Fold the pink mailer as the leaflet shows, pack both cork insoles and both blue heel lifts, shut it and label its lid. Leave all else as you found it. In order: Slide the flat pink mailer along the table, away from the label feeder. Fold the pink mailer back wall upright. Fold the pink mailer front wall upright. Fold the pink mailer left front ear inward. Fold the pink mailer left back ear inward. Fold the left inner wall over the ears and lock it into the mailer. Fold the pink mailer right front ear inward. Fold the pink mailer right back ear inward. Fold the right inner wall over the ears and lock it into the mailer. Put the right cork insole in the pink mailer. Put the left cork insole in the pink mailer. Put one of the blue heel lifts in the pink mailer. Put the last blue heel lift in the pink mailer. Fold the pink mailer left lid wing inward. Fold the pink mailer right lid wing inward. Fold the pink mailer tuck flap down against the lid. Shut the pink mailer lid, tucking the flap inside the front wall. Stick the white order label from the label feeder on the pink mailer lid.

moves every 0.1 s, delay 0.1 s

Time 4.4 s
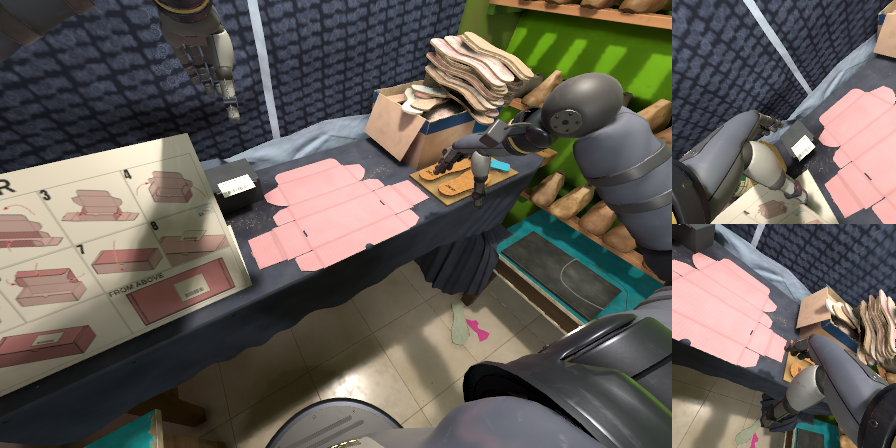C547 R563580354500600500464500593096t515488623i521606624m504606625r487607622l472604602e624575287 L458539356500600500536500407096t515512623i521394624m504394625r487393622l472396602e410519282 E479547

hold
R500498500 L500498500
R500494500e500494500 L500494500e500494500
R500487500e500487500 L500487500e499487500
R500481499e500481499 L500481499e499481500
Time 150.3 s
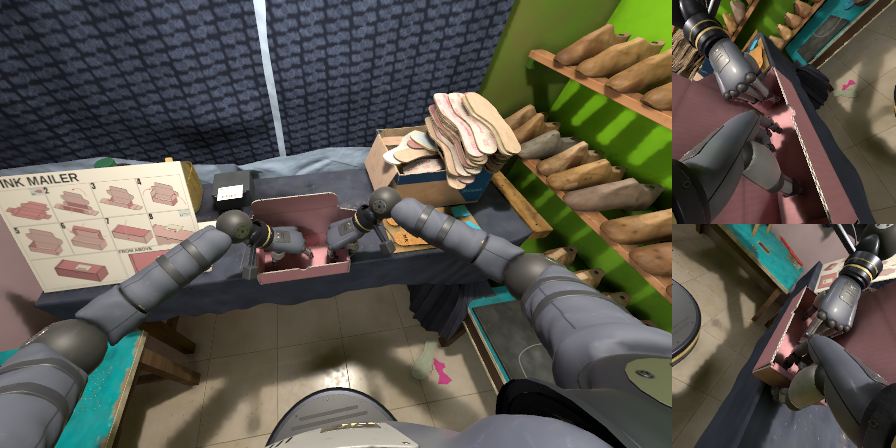C549 R505650349502600509401503484012t514526624i516561624m507546561r490543556l478541551e589600304 L471651347497599515403500476058t513503624i514404626m506456573r490459565l479460558e400602276 E490550

R504504501498500504500t506541481i507467482m500499503
R505501501498500506500t506542480i507467482l500500499
R505500502498501508500m500498501r500500499
R506499502497501511500m500498501
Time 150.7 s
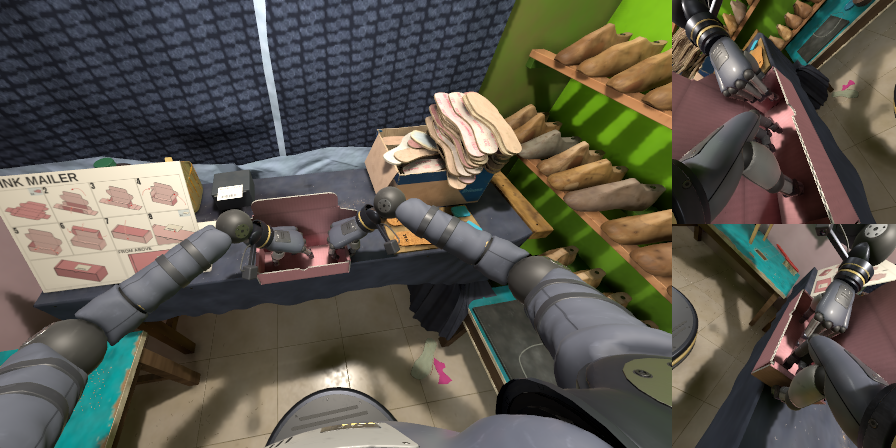C550 R505649349494600507401496484011t514526625i516558623m507547563r490543557l478541551e591601302 L471651347497599515403500476058t513503624i514403626m506456573r490459565l479460558e400601276 E490550

R507499502497501514500t506543479i506470483
R508499503497500516500
R509499503497501516500t506544479i505474485m500498500
R510500504496501516500e508506487
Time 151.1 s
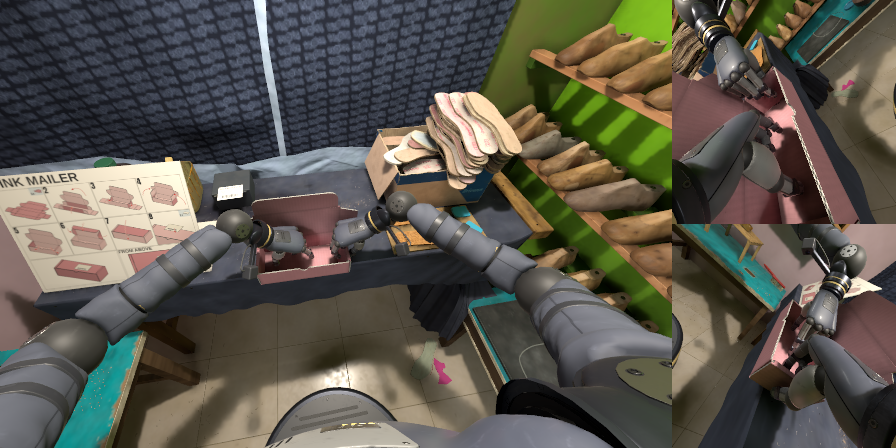C550 R505647349476597504404477484013t514524625i517554622m506549566r490543556l478541551e594604297 L471651347496599515403500476058t513502624i514403626m506456573r490459565l479460558e400601276 E490550

R509501504497501513500i505476486m500498500
R504502503498501509500i506469482m500498500
R501502501499501503500t506537482i506467481
R500502501499500497500
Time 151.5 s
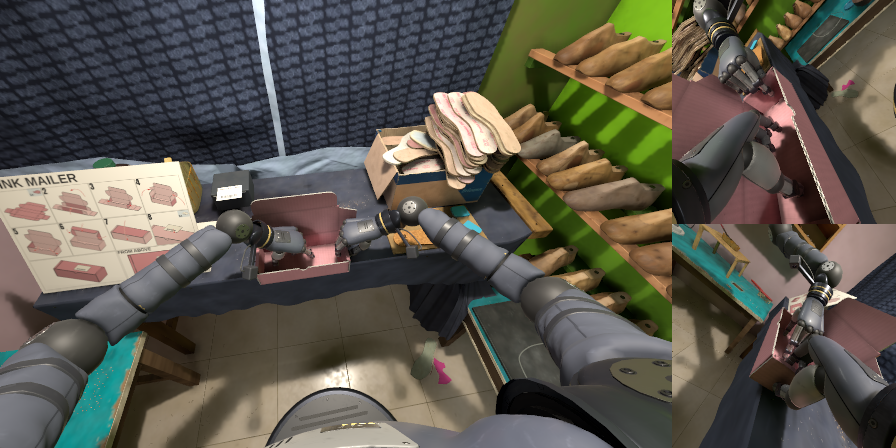C550 R506647349464593503407465486008t514530623i516559624m506548563r490543556l478541551e595605295 L471651347496599515403500476061t512505624i514401625m506456573r490459565l479460558e399601276 E490550

R500502501500500491500
R499503500501500487500
R498503500502500485500
R498504500502500484500
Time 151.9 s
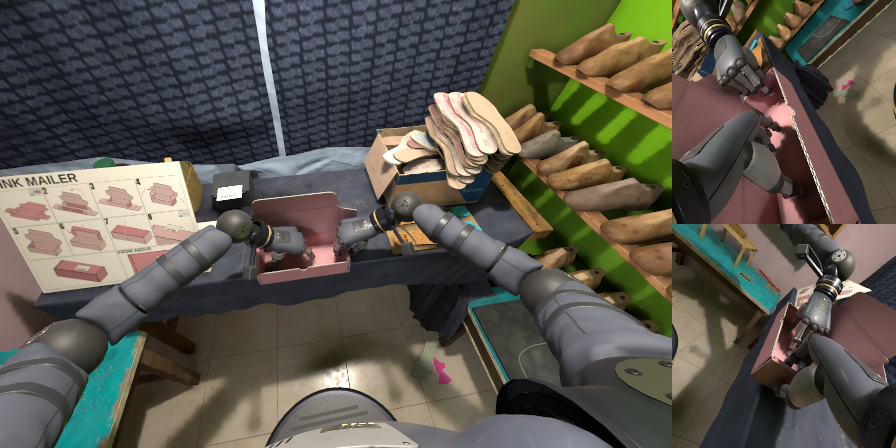C550 R506647349481598504403482485007t514531623i516558624m507546562r490543556l478541551e594602299 L471651347496599515403500476062t512505624i514400625m506456573r490459565l479460558e399601276 E490550

R498505501502500485500
R499506501502500486500i506469483m500499500
R499508501502500488500
R500510501501500490500t505540480i506471484
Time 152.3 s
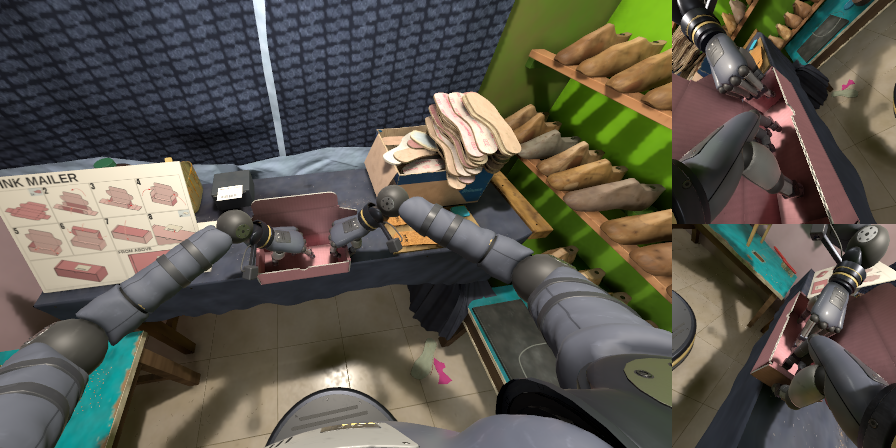C549 R505648349499600508401500485007t515529624i517556622m507545563r490543556l478541551e591599304 L471651347496599515403500476062t512505624i514400625m506456573r490459565l479460558e400602276 E490550

R501511501
Rt505541480i505473486
R503510501
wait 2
R503510501499500500500
R504509501498500504500
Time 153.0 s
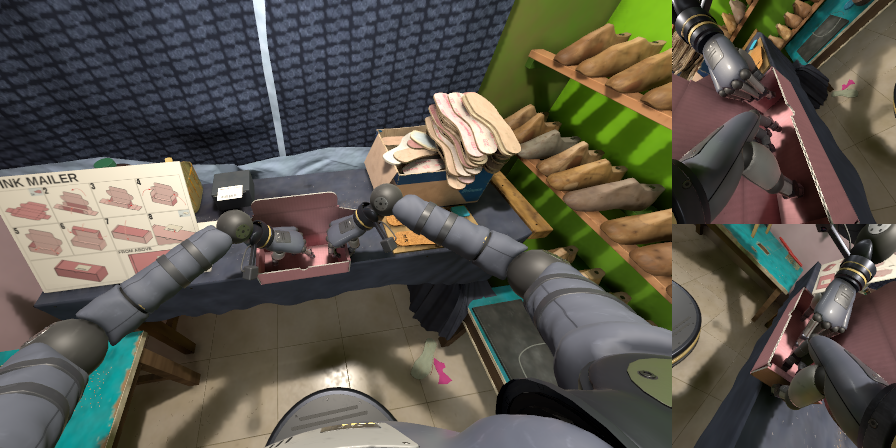C549 R505648349502600508401503485007t515528624i517555622m507545562r490543556l478541551e590599305 L471651347496599515403500476062t512505624i514400625m506456573r490459565l479460558e400602276 E490550

R505508501497500508500
R506506501497500511500
R506505501497500513500
R505505501497500514500
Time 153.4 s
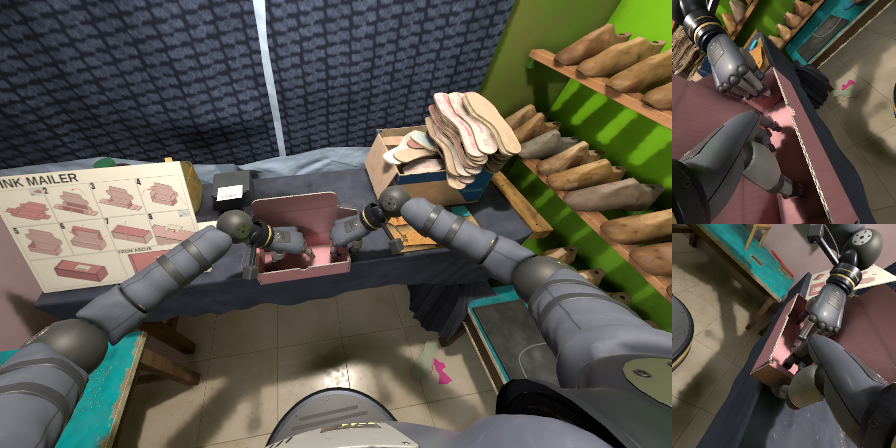C549 R506647349487599505402488485006t515530624i517557623m507545562r490543556l478541551e593601300 L471651347496599515403500476062t512505624i514400625m506456573r490459565l479460558e400602276 E490550

R505504502498500512500i506471484
R504504502499500508500
R502504502499500502500
R501504501500501496500
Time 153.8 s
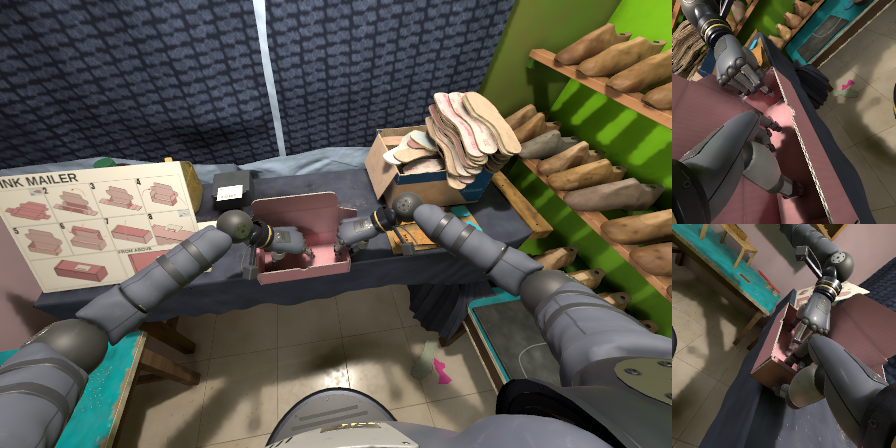C550 R506647349473596504405474485007t515531624i516558624m507546562r490543556l478541551e595603297 L471651347496599515403500476062t512505624i514400625m506456573r490459565l479460558e400602276 E490550

R500504501501501492500t505538481i506469482
R499505501501500489500
R499505501501500487500
R499505501501500487500e495491512
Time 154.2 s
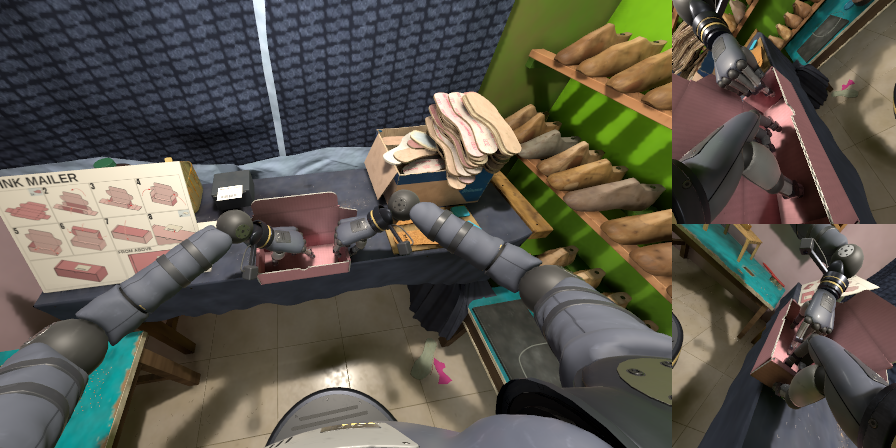C550 R506647349483598505402484485006t515531624i517558624m507545561r490543556l478541551e594601300 L471651347496599515403500476062t512505624i514400625m506456573r490459565l479460558e399602276 E490550

R499505501501500489500i505470483e495492510
R500505501501500492500
hold
Rt505538481i505473486
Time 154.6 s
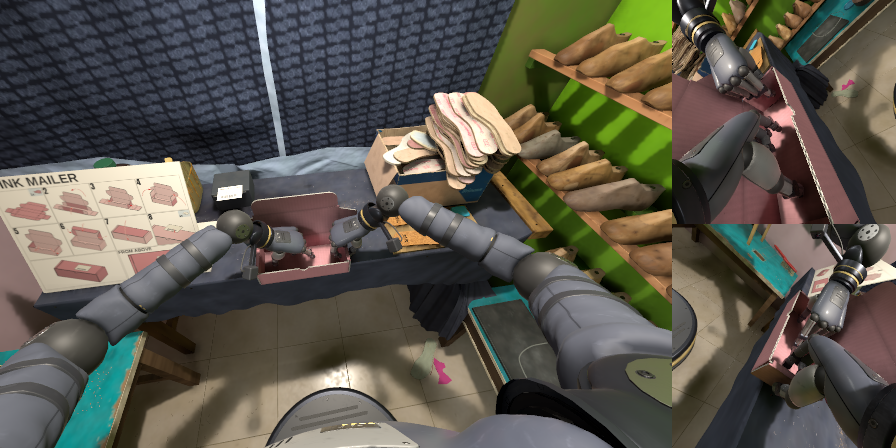C550 R506648349498600507401499485004t515531624i517555622m507545562r490543556l478541551e592598304 L471652347496599515403500476062t512505624i514400625m506456573r490459565l479460558e400602276 E490550

hold
hold
hold
hold
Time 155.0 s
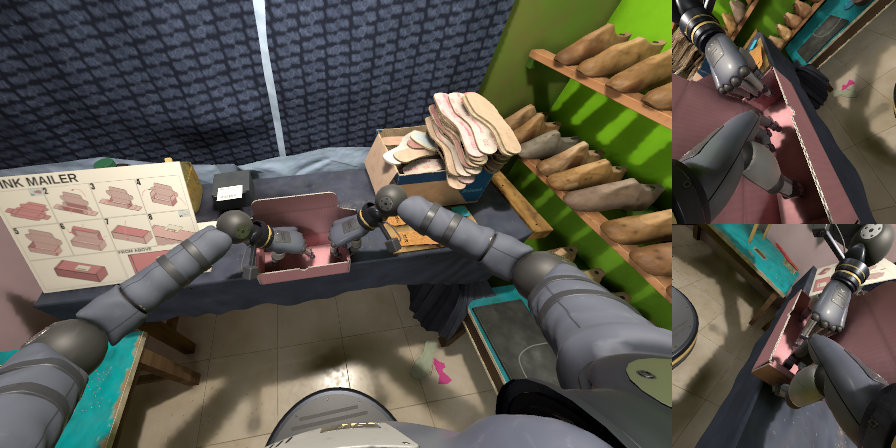C550 R506648349498600507401499485004t515531624i517555622m507545561r490543556l478541551e592598304 L471652347496599515403500476062t512505624i514400625m506456573r490459565l479460558e399602276 E490550

R501508501500500497500
R500510500500499495500
R500513500500499494500
R500515500500500494500t505539480i505476487
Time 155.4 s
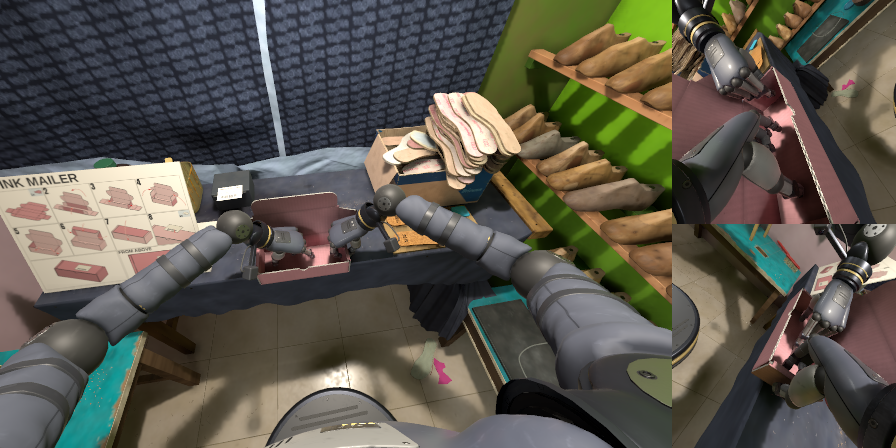C549 R506648349500600508401502484004t515531624i517554622m507545561r490543556l478541551e591598305 L471652347496599515403500476062t512505624i514400625m506456573r490459565l479460558e399602276 E490550

Rt504538481i505474486
hold
hold
hold
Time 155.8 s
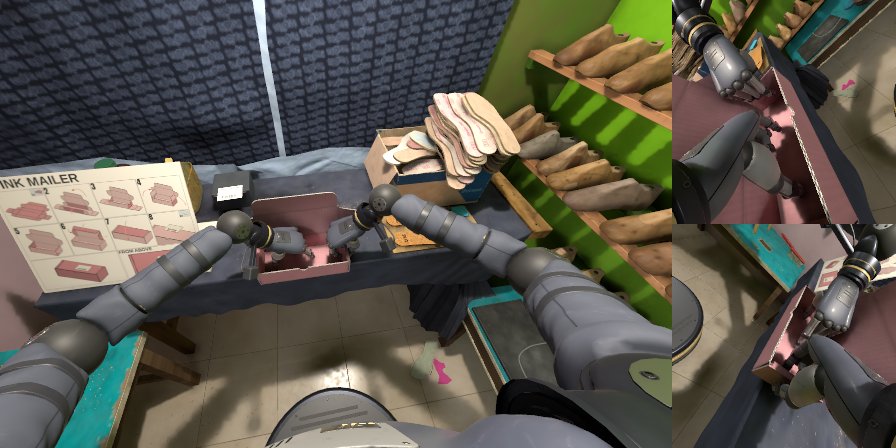C549 R506649350505599509401506485002t516531624i518550620m507546560r490543556l478541551e589598306 L471652347496599515403500476062t512505624i514400625m506456573r490459565l479460558e399602276 E490550

R501515500t504535484i504482490
R501516500498500501500t503528488i502488494
R501518500498500502500t502524491i501492497
R501519500498500503500t502521493i501495498
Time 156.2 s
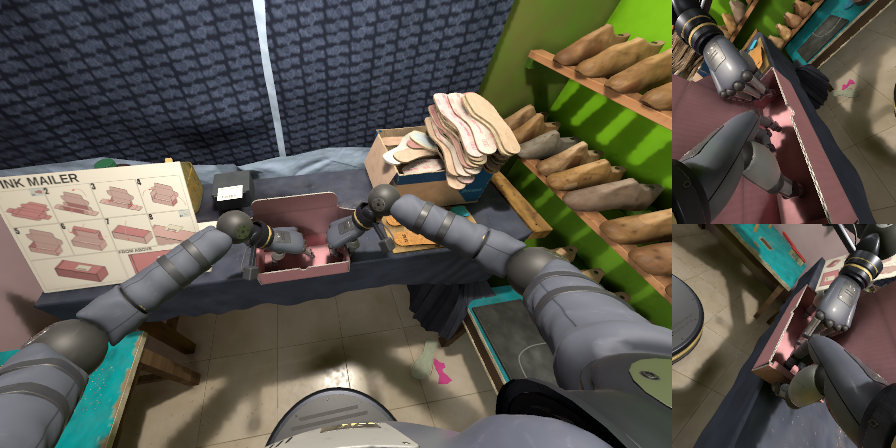C549 R505649350505599509401507485002t516531624i518549620m507546560r490543556l478541551e589598306 L471652347496599515403500476062t512505624i514400625m506456573r490459565l479460558e399602277 E490550

R502520499t501519494i500497499
Rt501518495i500499500
Rt501517495
Rt501517495i500501500
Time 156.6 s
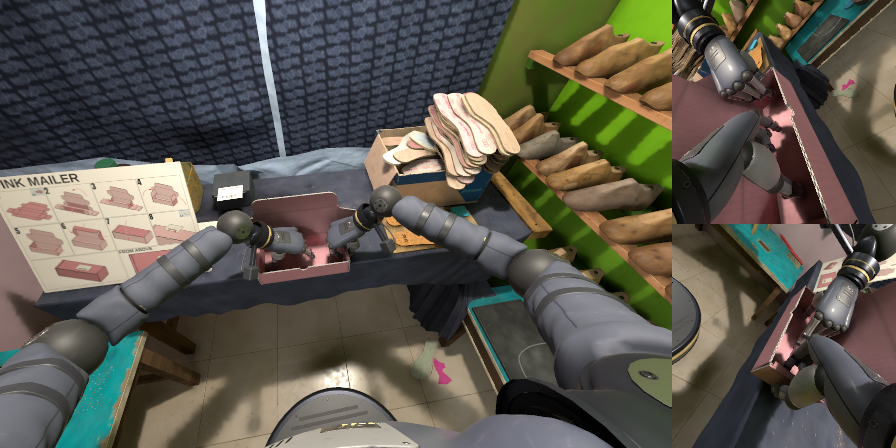C549 R505649350503599510401505485004t516528624i518549620m507545559r490543556l478541551e590598306 L471652348496599515403500476062t511505624i514400625m506456573r490459565l479460558e400602277 E490550

Rt501516496i500501501
R503520500
R503521500t501516496i500501501
R503522499t501516496
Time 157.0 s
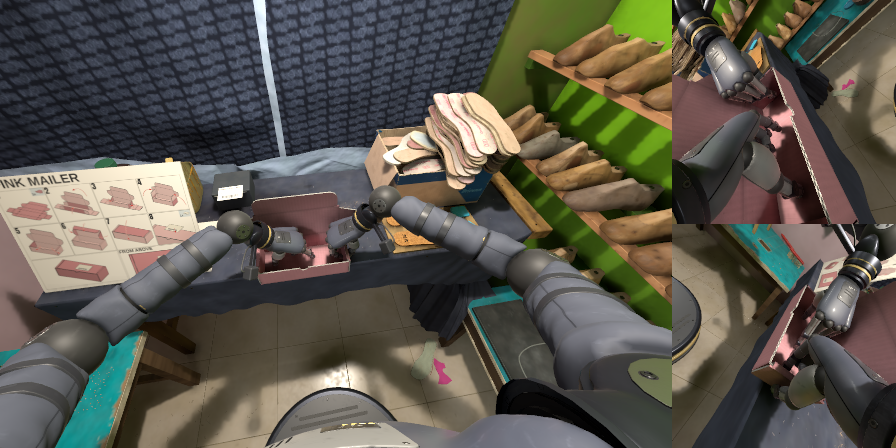C549 R505649350503599510401505485005t516527624i518550621m507545558r490543556l478541551e589598306 L471652348496599515403500476062t511505624i514400625m506456573r490459565l479460558e400602277 E490550

R504523499
Rt501516496
hold
hold
R500503503499500500500 L500503503499500500500
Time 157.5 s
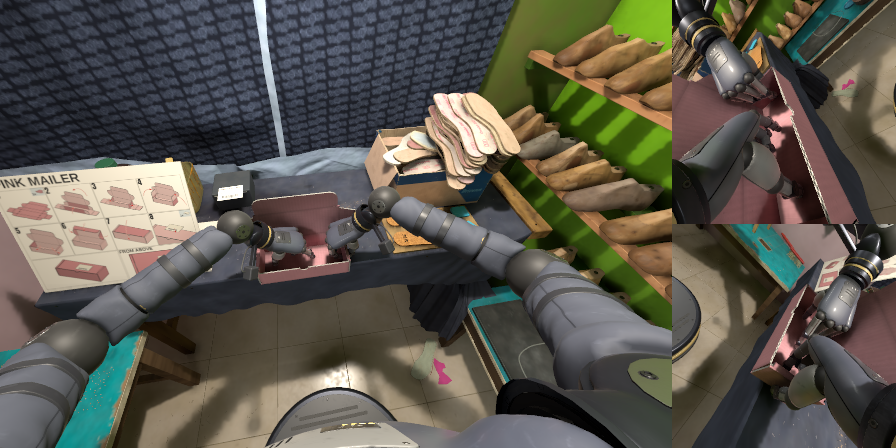C549 R505650350504599510401505485006t515526625i518551622m507544557r490543556l478541551e589599306 L471652348496599515403500476062t511505624i513399625m506456573r490459565l479460558e400602277 E490550

hold
R499504503 L500503503
hold
hold
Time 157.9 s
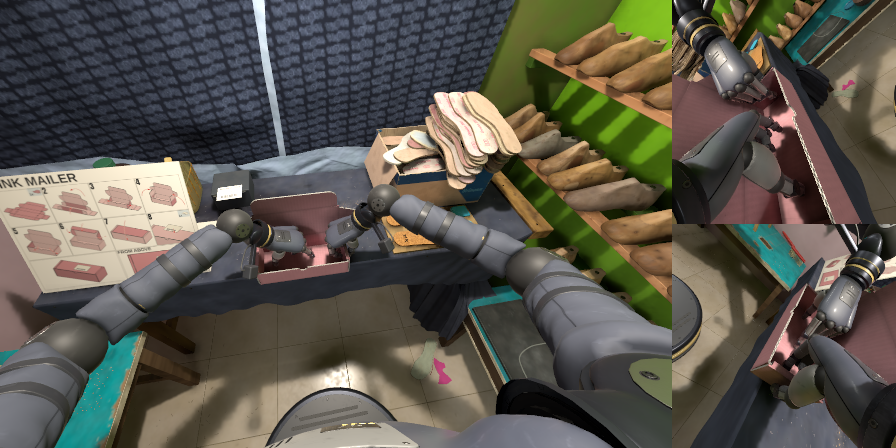C550 R505649350505599510401506485005t516528624i518551622m507546559r490543556l478541551e589598305 L471651347496599515403500476061t514505624i515401625m506456573r490459565l479460558e400601276 E490550

R501516499499500503500 L498509499
R503525498498500504500 L496514497499500500500
R505526497 L496515497
L496515499
